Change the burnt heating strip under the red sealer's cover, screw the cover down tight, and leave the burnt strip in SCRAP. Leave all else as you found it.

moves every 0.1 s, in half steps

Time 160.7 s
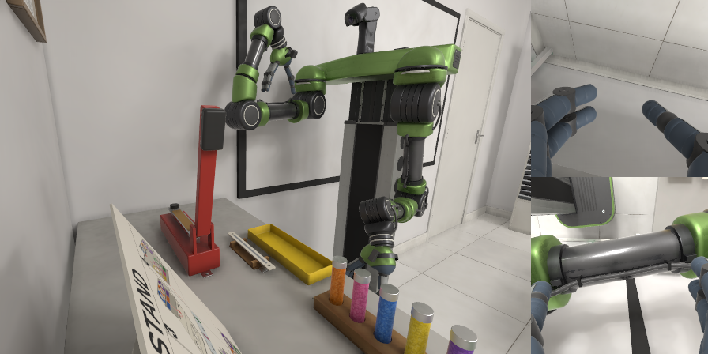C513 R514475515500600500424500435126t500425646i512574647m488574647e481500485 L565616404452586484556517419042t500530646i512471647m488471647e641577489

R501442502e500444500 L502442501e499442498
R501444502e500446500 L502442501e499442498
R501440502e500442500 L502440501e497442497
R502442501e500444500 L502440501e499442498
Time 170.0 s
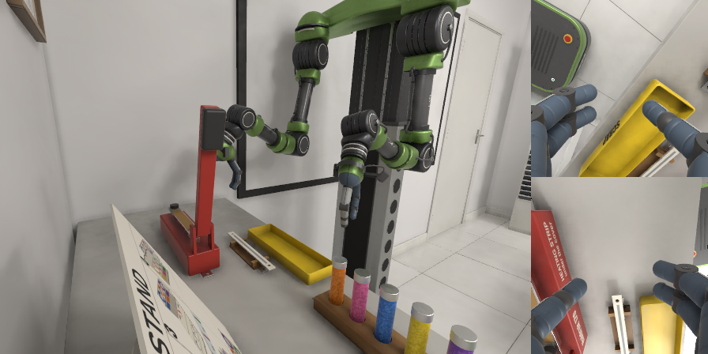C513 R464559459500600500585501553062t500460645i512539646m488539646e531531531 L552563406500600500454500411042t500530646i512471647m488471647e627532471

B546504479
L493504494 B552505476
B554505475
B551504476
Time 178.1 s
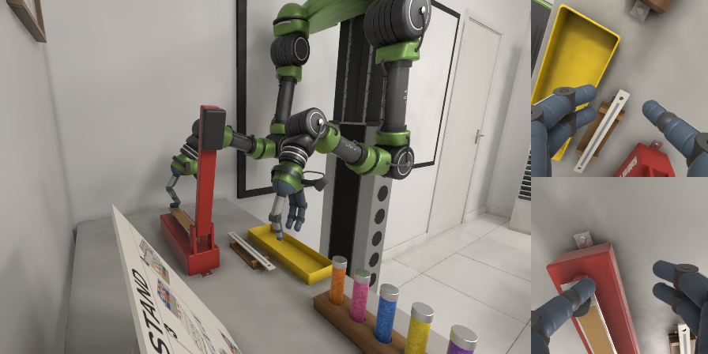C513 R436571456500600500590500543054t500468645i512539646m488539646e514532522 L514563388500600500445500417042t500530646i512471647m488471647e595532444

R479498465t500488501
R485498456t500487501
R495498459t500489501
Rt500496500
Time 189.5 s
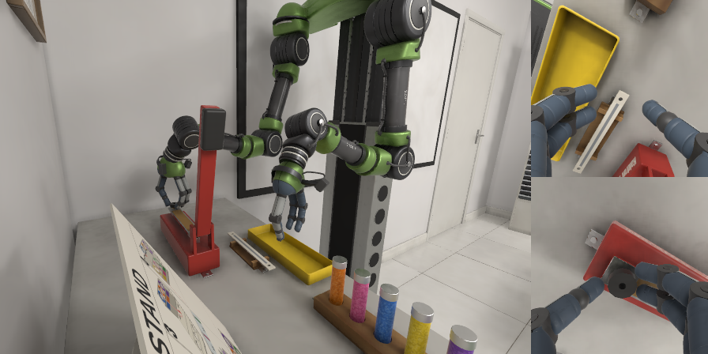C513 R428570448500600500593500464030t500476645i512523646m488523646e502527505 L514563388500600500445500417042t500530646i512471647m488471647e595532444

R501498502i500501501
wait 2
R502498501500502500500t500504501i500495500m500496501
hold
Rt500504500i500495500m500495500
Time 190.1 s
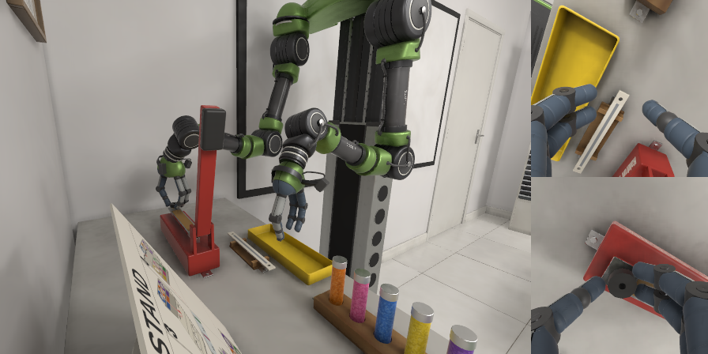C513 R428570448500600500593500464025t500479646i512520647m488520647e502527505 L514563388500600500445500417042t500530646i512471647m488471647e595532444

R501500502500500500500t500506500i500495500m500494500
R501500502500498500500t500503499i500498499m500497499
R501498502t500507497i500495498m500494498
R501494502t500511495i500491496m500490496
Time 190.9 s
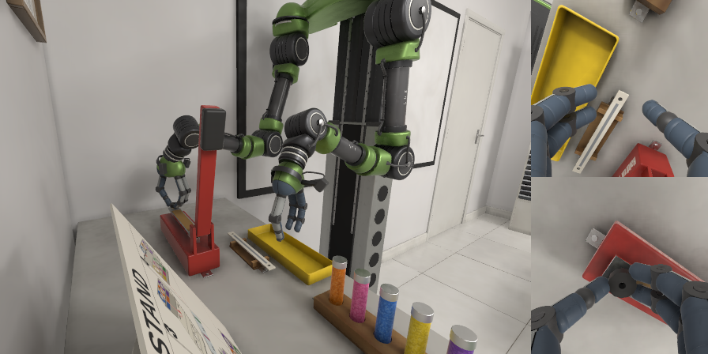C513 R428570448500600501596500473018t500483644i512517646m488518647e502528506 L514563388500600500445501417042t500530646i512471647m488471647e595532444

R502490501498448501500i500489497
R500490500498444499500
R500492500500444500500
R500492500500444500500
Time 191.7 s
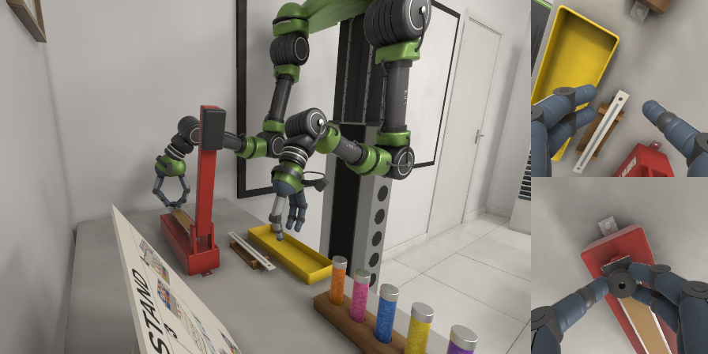C513 R428569447500600500595500530017t500483644i512517647m488518647e506530512 L514563388500600500445500417042t500530646i512471647m488471647e595532444

R502494501498446499500
R502500501500460500500
hold
hold
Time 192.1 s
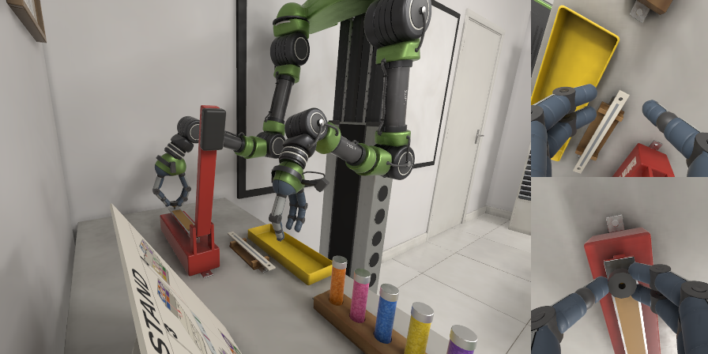C513 R428569447500600500587500549017t500483644i512517647m488518647e506530513 L514563388500600500445500417042t500530646i512471647m488471647e595532444

hold
hold
hold
R501484502
R505472504
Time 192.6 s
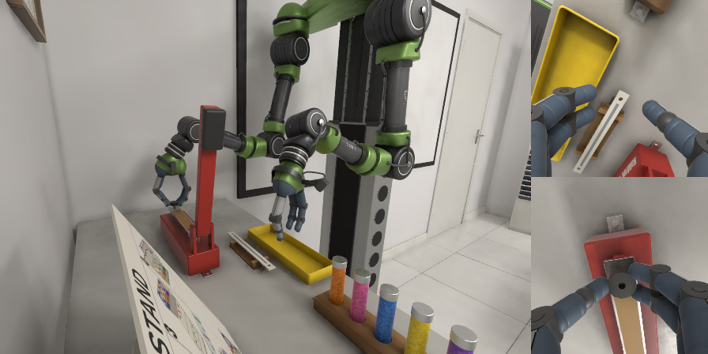C513 R428568447500600500587500549017t500483644i512517647m488518647e506530514 L514563388500600500445500417042t500530646i512471647m488471647e595532444

R522468517500502500500
R547476534500506500500
R576494555500510500500
R598512571500512500500
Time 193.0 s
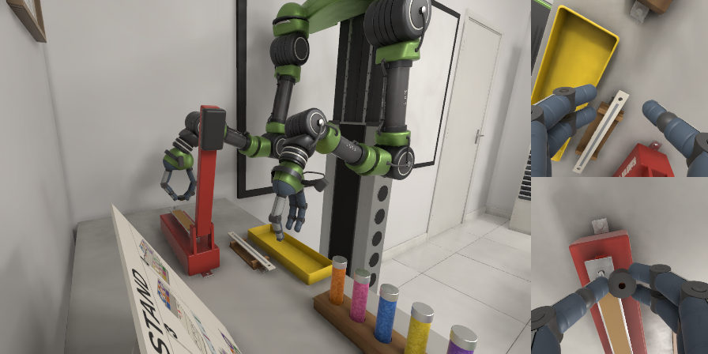C513 R435565452500600500589500547017t500483644i512517647m488518647e510531517 L514563388500600500445501417042t500530646i512471647m488471647e595532444

R606544575500510500500
R602572574
R584596563
R565606549
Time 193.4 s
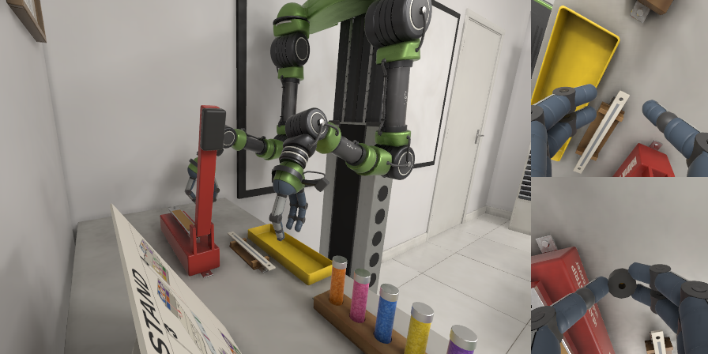C513 R450576463500600500590500543017t500483644i512517647m488518647e524533530 L515563388500600500445500417042t500530646i512471647m488471647e595532444

R543600533
R524586519
R512564510
R505542504
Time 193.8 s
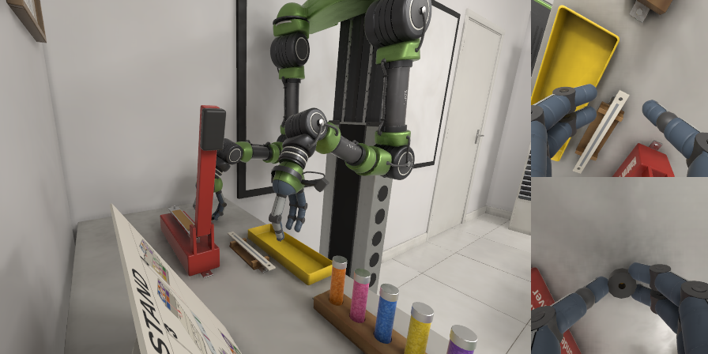C513 R453589466500600500590500543017t500483644i512517647m488518647e529533536 L514563388500600500445500417042t500530646i512471647m488471647e595532444

R501524502
hold
hold
R502500501
hold
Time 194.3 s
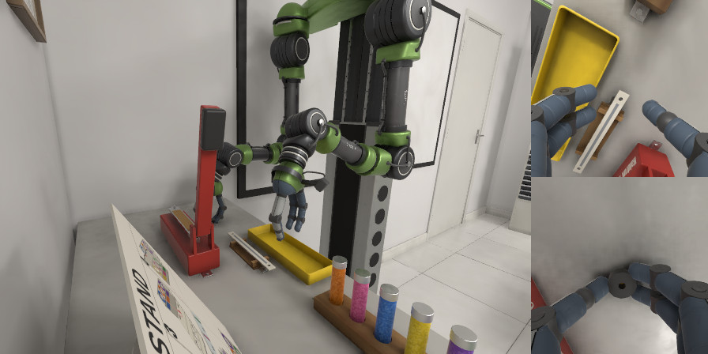C513 R453591466500600500590500543017t500483644i512517647m488518647e529533536 L514563388500600500445500417042t500530646i512471647m488471647e595532444

hold
R502498501500502500500t500509497i500492497m500491497
R502498501500504500500t500503499i500497499m500497499
R502498501500502500500t500499500i500501500m500501500
R502494501500500500500t500498500i500502500m500502500
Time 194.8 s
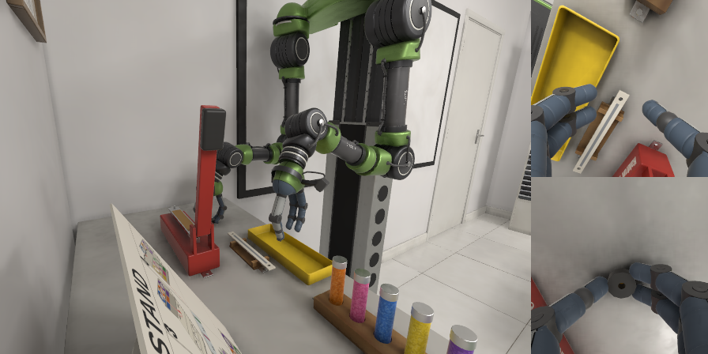C513 R454591466500600500591500542020t500481645i512518647m488519647e529533536 L514563388500600500445500417042t500530646i512471647m488471647e595532444

R502472501500498500500t500497500i500503500m500503500
R501444496t500496500i500504500m500504500
R508420473500498500500t500488501i500512500m500512500
R516410444500496500500t500481501i500519500m500518500
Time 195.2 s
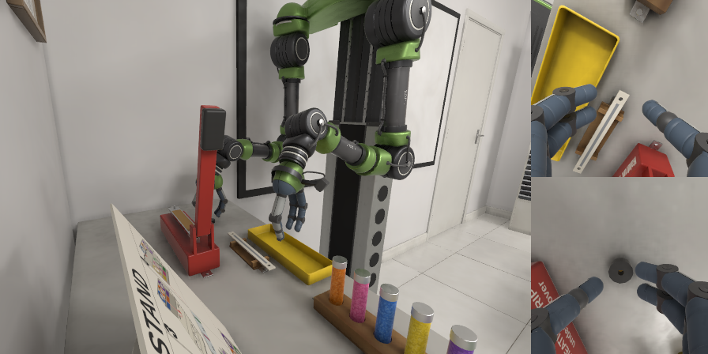C513 R454583464500600500590500543036t500473645i512526647m488527647e529533536 L514563388500600500445500417042t500530646i512471647m488471647e595532444

R525416411500494500500
R531426388500494500500
R537434377500492500500
R538440372
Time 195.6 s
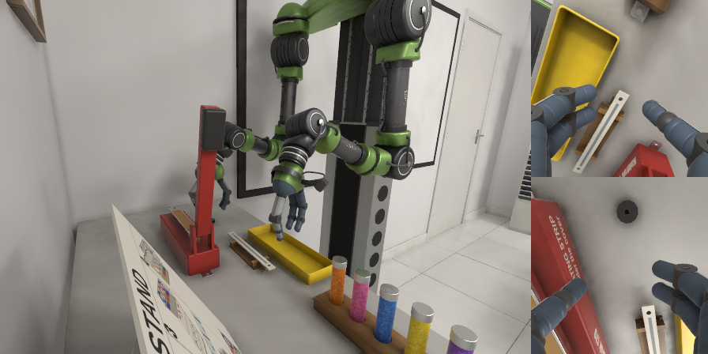C513 R458572448500600500589500546061t500460646i512539647m488538647e522533528 L514563388500600500445500417042t500530646i512471647m488471647e595532444

R533446368500494500500
R525454366498494499500
R510468361
R497482362
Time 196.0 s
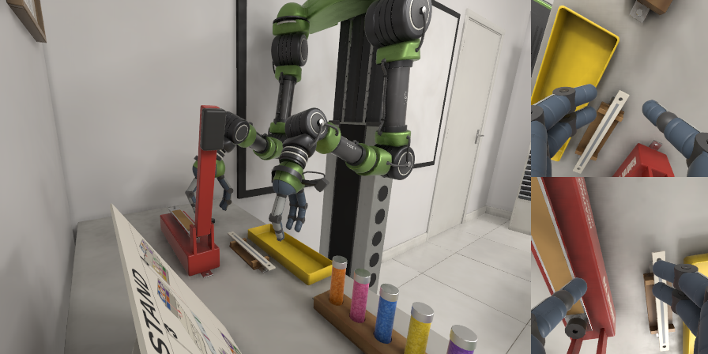C513 R461566427500600500587500549062t500460646i512539647m488539647e515531513 L514563388500600500445500417042t500530646i512471647m488471647e595532444

R490492373
R485496390
R488498416
R491498442
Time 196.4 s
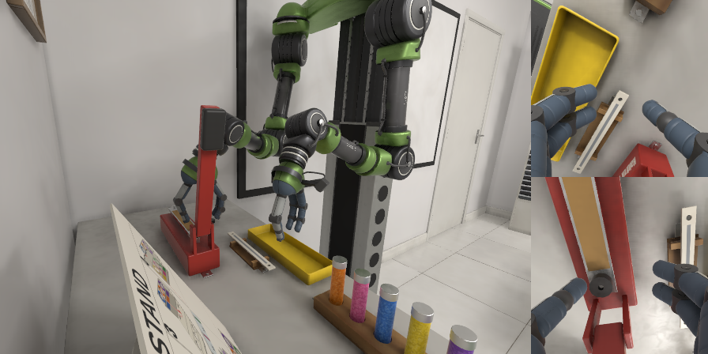C513 R459565410500600500587500549062t500460646i512539647m488539647e509526498 L514563388500600500445500417042t500530646i512471647m488471647e595532444

R495498467
R498498485500500500500
hold
hold
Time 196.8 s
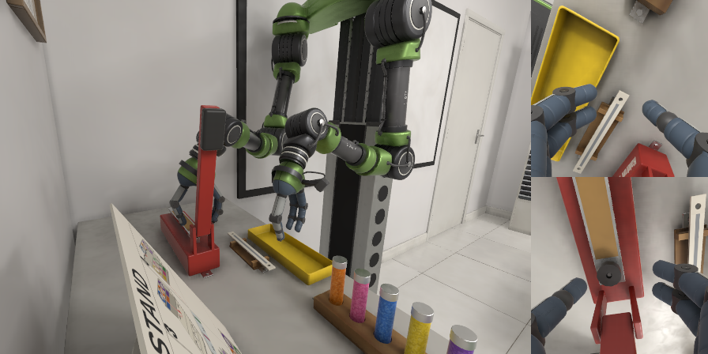C513 R459565407500600500587500549062t500460646i512539647m488539647e508525494 L514563388500600500445500417042t500530646i512471647m488471647e595532444

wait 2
R502510509
R502520515
R502530515
R503534511
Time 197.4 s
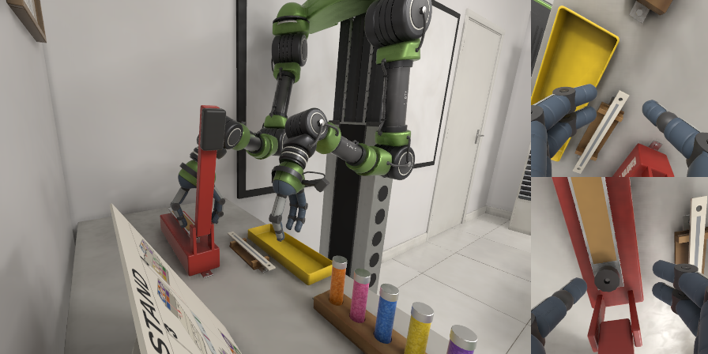C513 R459567408500600500587500549062t500460646i512539647m488539647e508525495 L514563388500600500445500417042t500530646i512471647m488471647e595532444

R515526506
R528516504
R537504494
R542500485
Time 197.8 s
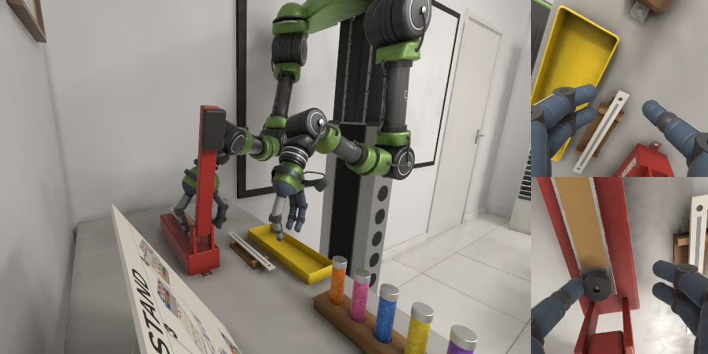C513 R461571409500600500587500549065t500457646i512539647m488539647e510526497 L514563388500600500445500417042t500530646i512471647m488471647e595532444

R544500485
R544500492t500507500
R537498508t500509500
R526498524t500510499
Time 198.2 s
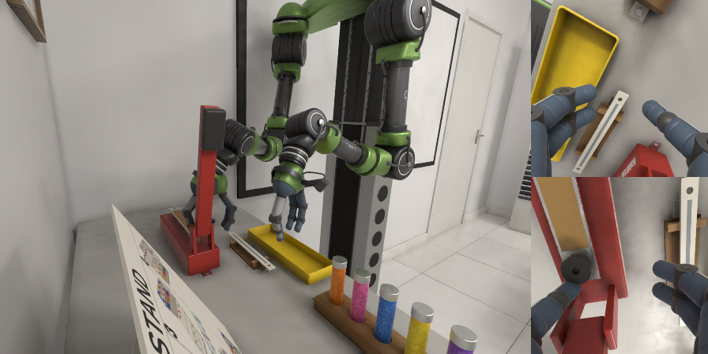C513 R467571406500600500587500549066t500456646i512539647m488539647e512526496 L514563387500600500445501417042t500530646i512471647m488471647e595532444

R512498539500500500500t500509499
R499500548t500507499
R483500547
R472500542
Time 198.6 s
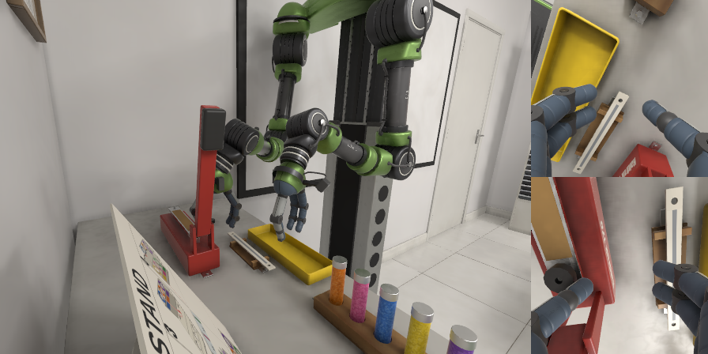C513 R469571411500600500587500550055t500467644i512539647m488539647e513528501 L515563387500600500445500417042t500530646i512471647m488471647e595532444

R465500528t500496501
R461500512t500493501
R466500495t500491501
R472500480t500489501
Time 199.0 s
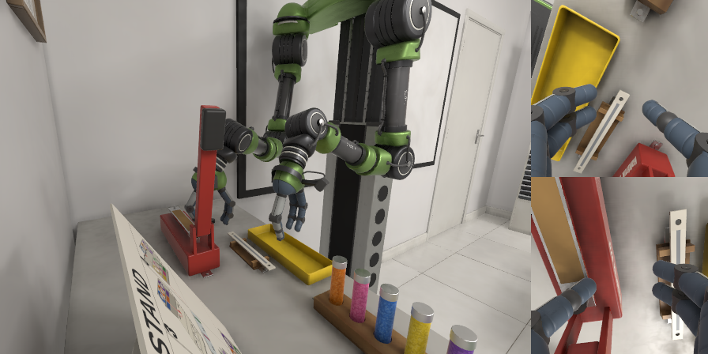C513 R464571415500600500587500549052t500470644i512539647m488539647e512528502 L514563388500600500445500417042t500530646i512471647m488471647e595532444

R484500467t500486501
R499498458t500485501
R517496453t500486501
R535498458t500493500
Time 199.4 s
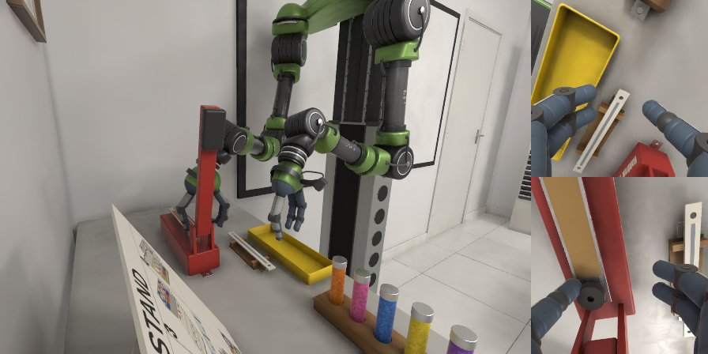C513 R462571410500600500588500548069t500453645i512539647m488539647e510527498 L514563388501600500445500417042t500530646i512471647m488471647e595532444

R541496472t500499500
R540496490t500503500
R533496509t500505501
R522498525t500507501
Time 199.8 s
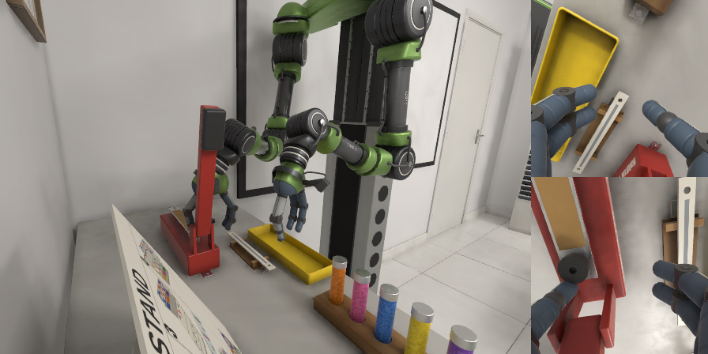C513 R468570406500600500587500549070t500452645i512539647m488539647e512526496 L515563387500600500445500417042t500530646i512471647m488471647e595532444

R509500536t500507500
R498500543t500509500
R483500547t500509500
R470500548t500506500
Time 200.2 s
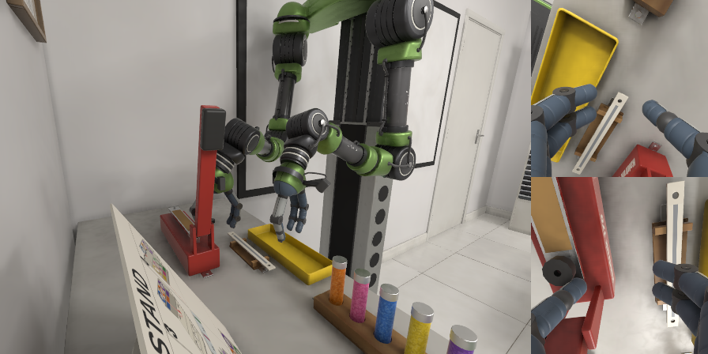C513 R470570410500600500586500551058t500463646i512539647m488539647e513528501 L515563387500600501445501417042t500530646i512471647m488471647e595532444

R459502536
R456502517t500495500
R462502496t500493500
R472500480t500491500
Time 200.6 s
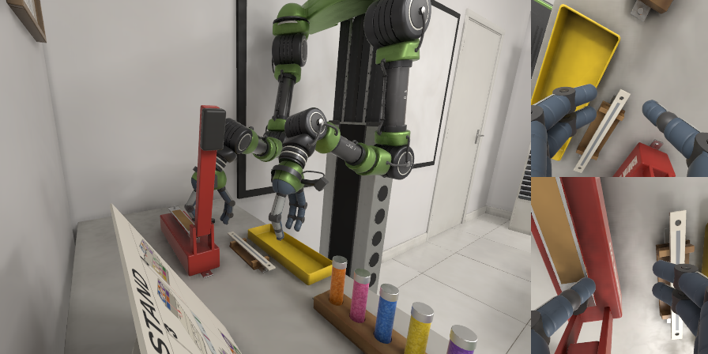C513 R464570415500600500587500549053t500469645i512539647m488539647e512528502 L514563388500600500444500417042t500530646i512471647m488471647e595532444

R486498467t500488501
R501498459t500488501
R519496455t500490500
R534498460
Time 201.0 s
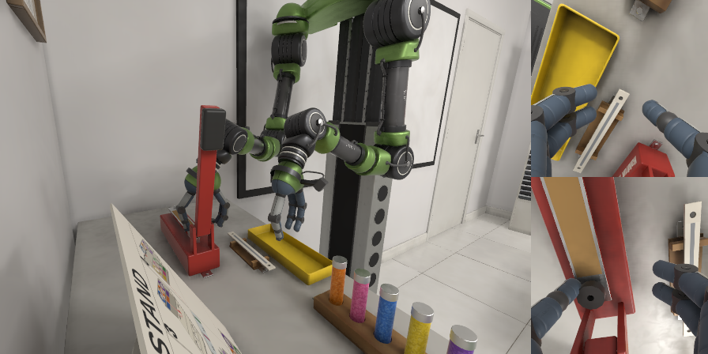C513 R462571410500600500588500548069t500453645i512539647m488539647e510527498 L514563388501600500445500417042t500530646i512471647m488471647e595532444

R541498474t500502500
R541498489t500505500
R533498507t500508500
R523498523t500508500
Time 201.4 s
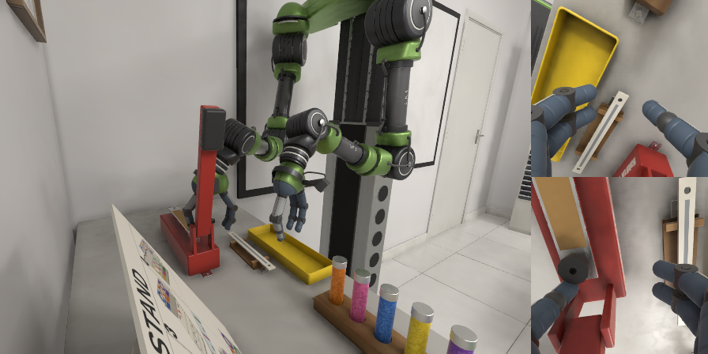C513 R468570406500600500587500549068t500453645i512539647m488539647e512526496 L515563387500600500445500417042t500530646i512471647m488471647e595532444

R511498536t500508500
R498500545t500508500
R483500547t500507500
R469500545
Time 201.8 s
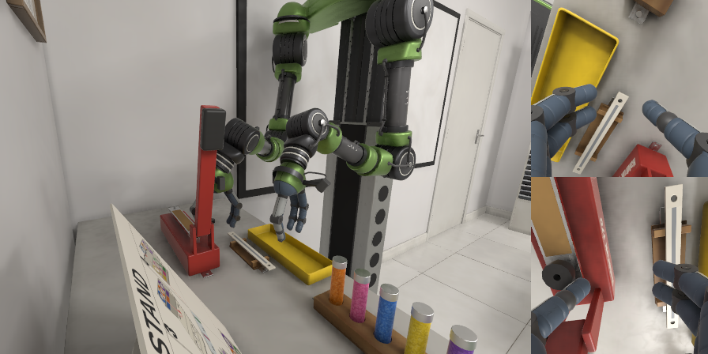C513 R469570411500600500586500550056t500466645i512539647m488539647e513528501 L515563387500600500445501417042t500530646i512471647m488471647e595532444

R463500529t500498501
R459500513t500494501
R464500494t500492501
R471500479t500490501
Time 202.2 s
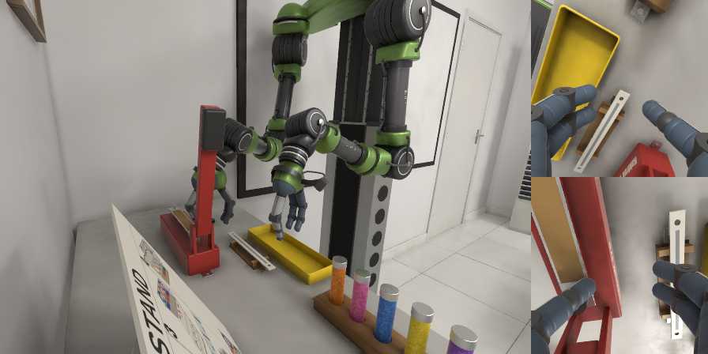C513 R464570415500600500587500549053t500469645i512539647m488539647e512528502 L514563388500600500445500417042t500530646i512471647m488471647e595532444

R479500465t500488501
R487498457t500487501
R497498460t500489501
Rt500495500
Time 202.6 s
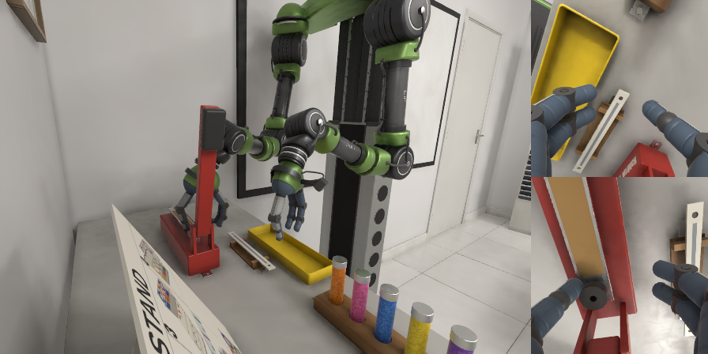C513 R461571410500600500587500548066t500455646i512539647m488539647e510526497 L514563388501600500445500417042t500530646i512471647m488471647e595532444

Rt500499500
Rt500504500
Rt500505500
Rt500505500
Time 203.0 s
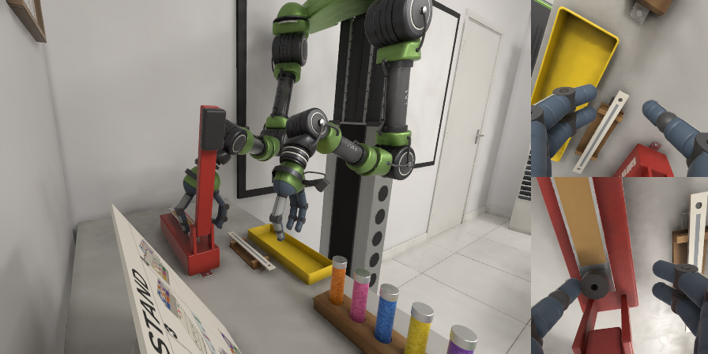C513 R461570408500600500587500549066t500456646i512539647m488539647e510526496 L515563388500600500445500417042t500530646i512471647m488471647e595532444

Rt500504499
Rt500505499
R511498499
R527498493t500504500
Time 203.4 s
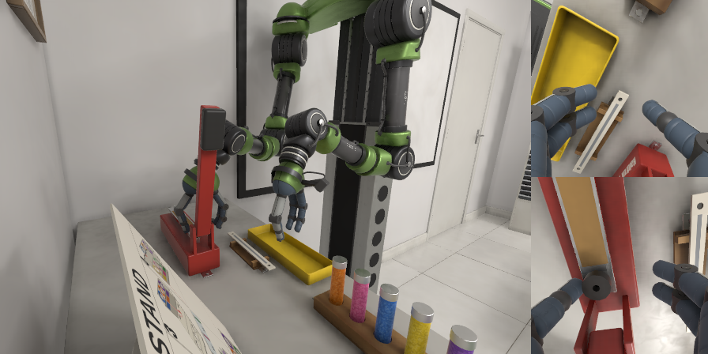C513 R461571408500600500587500549064t500458645i512539647m488539647e510526496 L514563388500600500445501417042t500530646i512471647m488471647e595532444

R541498489t500505500
R546498490
R543498502t500508499
R534498518t500510499
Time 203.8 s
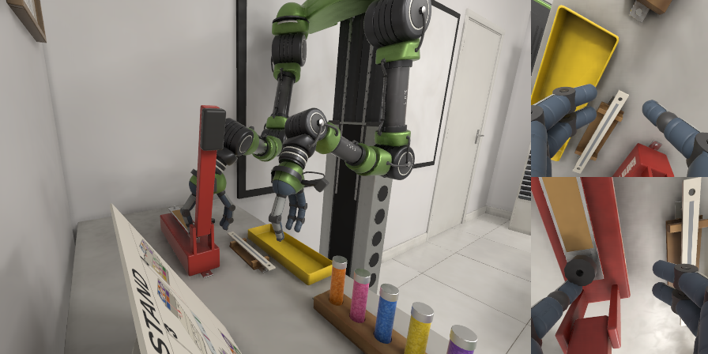C513 R466570406500600500587500549065t500456646i512539647m488539647e511526496 L514563388500600500445501417042t500530646i512471647m488471647e595532444

R522498533t500509499
R507500543t500508500
R491500545t500502500
R477500545
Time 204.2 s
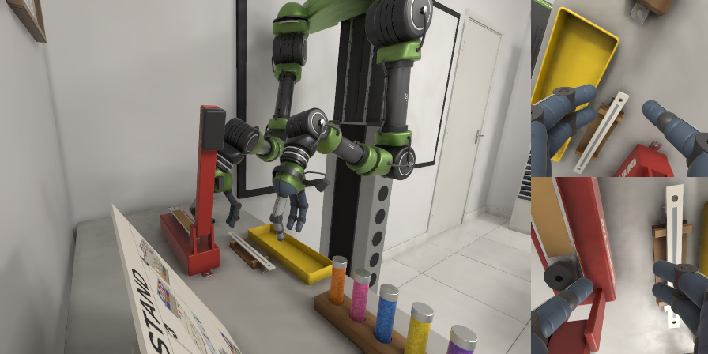C513 R469570410500600500587500550055t500467645i512539647m488539647e513528500 L515563388500600500445500417042t500530646i512471647m488471647e595532444

R470500533t500496501
R464500519t500493501
R462502502t500491501
R468500487t500488501
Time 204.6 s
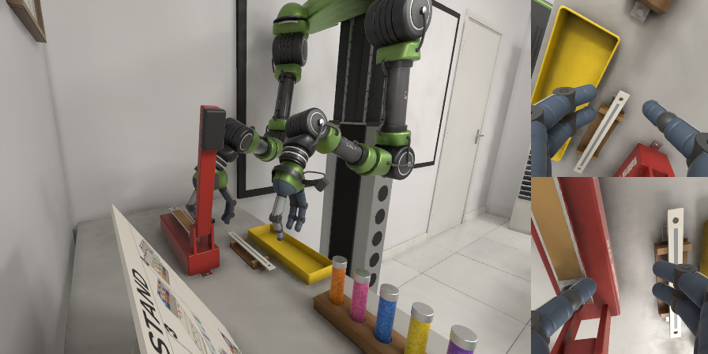C513 R465570415500600500587500549052t500469644i512539647m488539647e512528502 L514563388500600500445500417042t500530646i512471647m488471647e595532444

R477500473t500486501
R490500462t500484501
R509498455t500486501
R527498456
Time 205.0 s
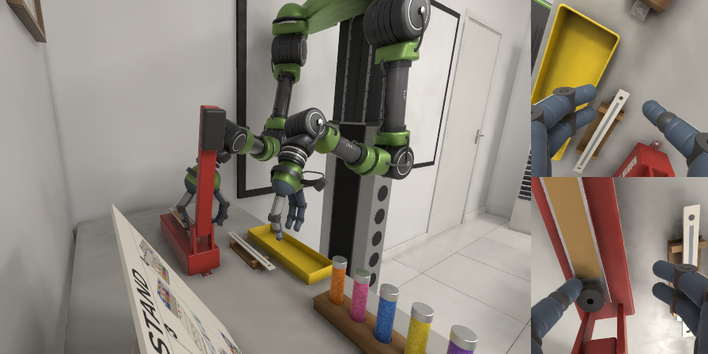C513 R461570411500600500588500548068t500454646i512539647m488539647e510527498 L514563388501600500445500417042t500530646i512471647m488471647e595532444

R538498467
R540498482t500502500
R542498499t500504500
R543498516t500506500
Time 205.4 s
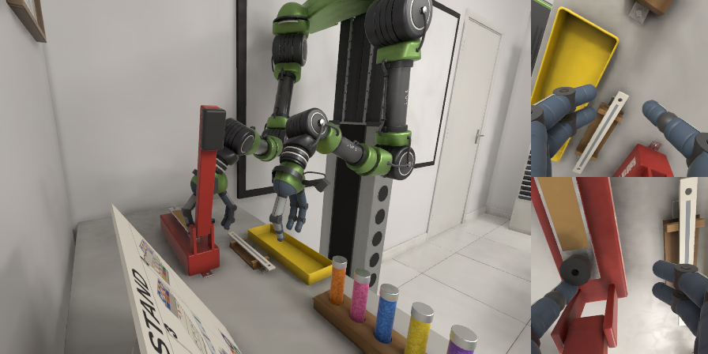C513 R467570406500600500587500549070t500452646i512539647m488539647e511526496 L515563387500600500445500417042t500530646i512471647m488471647e595532444

R536498533t500507500
R525498551t500508500
R500498558
R477500560t500504500
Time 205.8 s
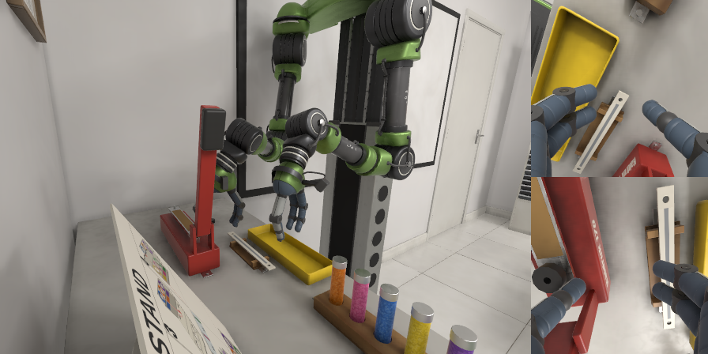C513 R472570412500600500587500549062t500460646i512539647m488539647e514528502 L515563388500600500445501417042t500530646i512471647m488471647e595532444

R454498545t500501500
R439498524
R444498499t500499500
R462498473
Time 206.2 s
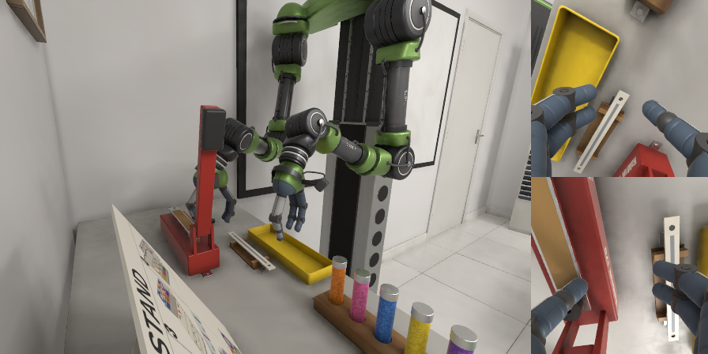C513 R464570417500600500587500549061t500461646i512539647m488539647e513529504 L514563388500600500445500417042t500530646i512471647m488471647e595532444

R483498456
R500498450
R515498454
R529498456
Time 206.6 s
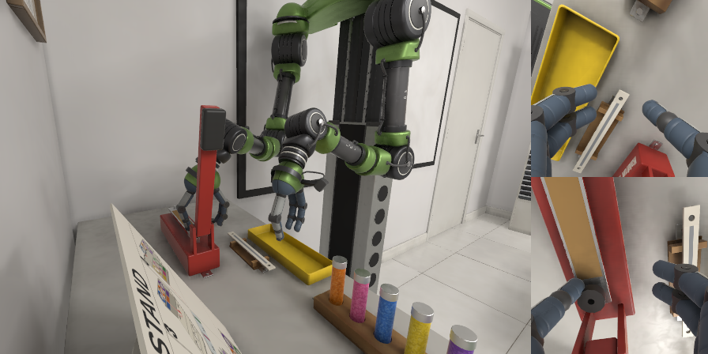C513 R461570411500600500588500548066t500456646i512539647m488539647e510527498 L514563388500600500445500417042t500530646i512471647m488471647e595532444

R540498468
R544500483t500507499
R530500490t500508499
R501500488t500508499
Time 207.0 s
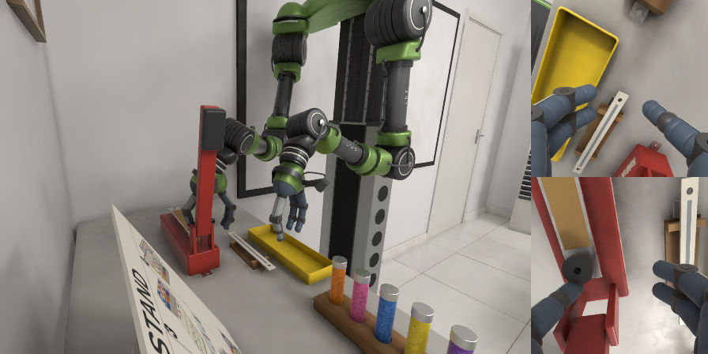C513 R467570406500600500587500549063t500458645i512539647m488539647e511526496 L515563387500600500445501417042t500530646i512471647m488471647e595532444

R469500491t500505500
R445498503t500503500
R444500513t500500501
R460498516t500498501
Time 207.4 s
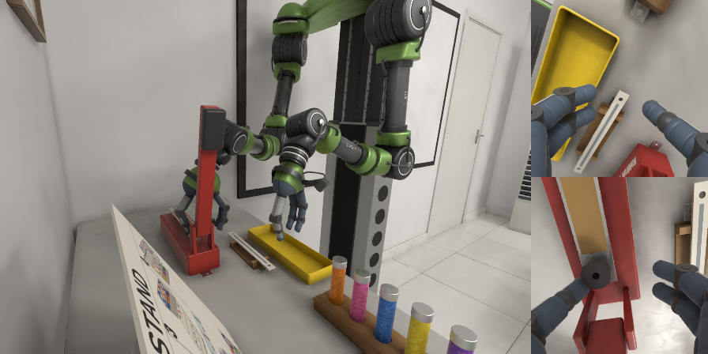C513 R461570406500600500587500549059t500463645i512539647m488539647e509525494 L514563388500600500445501417042t500530646i512471647m488471647e595532444

Rt500497500
hold
R499498504
hold
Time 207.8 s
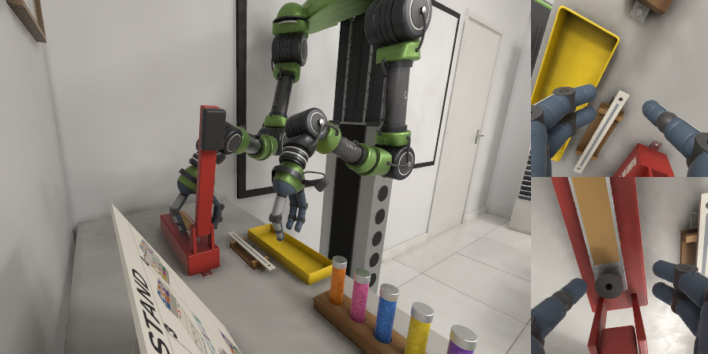C513 R458570407500600500587500549062t500460645i512539647m488539647e508525494 L515563388500600500445500417042t500530646i512471647m488471647e595532444

hold
R496498499500512500500t500509500i500492500m500492500
R494498498500522500500t500512500i500488500m500488500
R492498498500532500500t500512500i500488500m500488500
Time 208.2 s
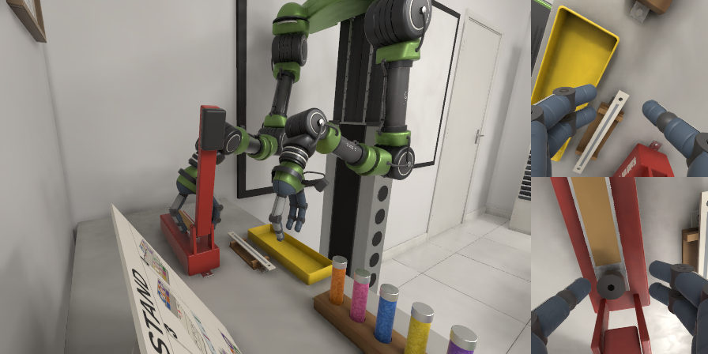C513 R458570407500600500589500545049t500467645i512533647m488533647e508524494 L514563388500600500445500417042t500530646i512471647m488471647e595532444

R491498495500536500500t500512500i500488500m500487500
R490500497500536500500t500512500i500488500m500487500
R490498497499534502500t500506500i500495500m500495500
R494498498500526500500t500502499i500498499m500498499
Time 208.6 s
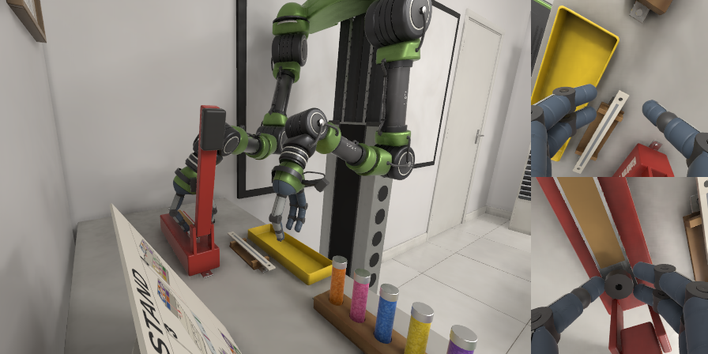C513 R456570406500600500596500528024t500479646i512520647m488519647e507523490 L514563388500600500445500417042t500530646i512471647m488471647e595532444

Rt500505497i500497498m500497498
Rt500515494i500488496m500487496
R499498502t500515495i500488497
hold
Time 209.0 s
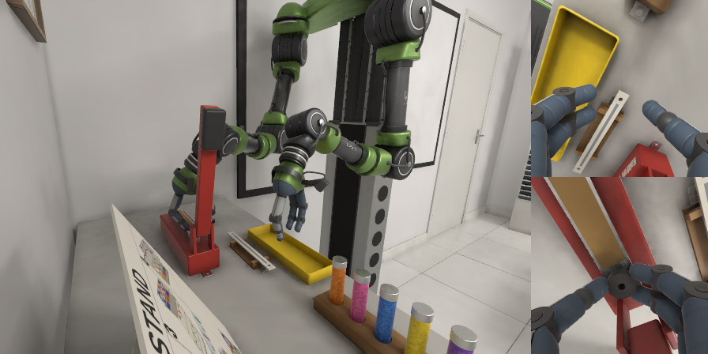C513 R456570406500600500598500522018t500483644i512517646m488517646e506522489 L514563388500600500445500417042t500530646i512471647m488471647e595532444

hold
Rt500512496
Rm500489496
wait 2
R501494502
R501490502499498502500
R502488501499484502500
R502490501499468502500
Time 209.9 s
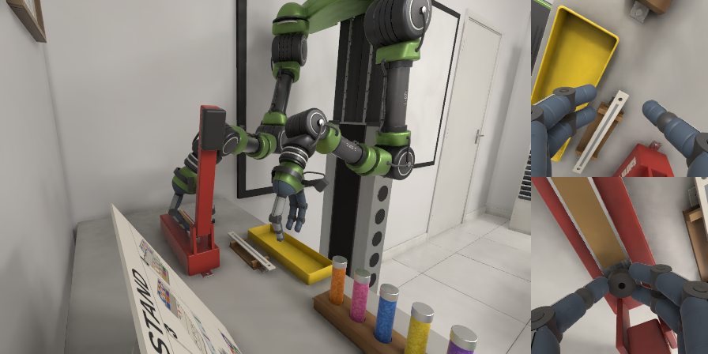C513 R456570406500600500597500525018t500482644i512517646m488517646e507522489 L514563388500600500445501417042t500530646i512471647m488471647e595532444

R502490501498454499500
R501492502498446499500
R501498502500444500500
R500500500500444500500
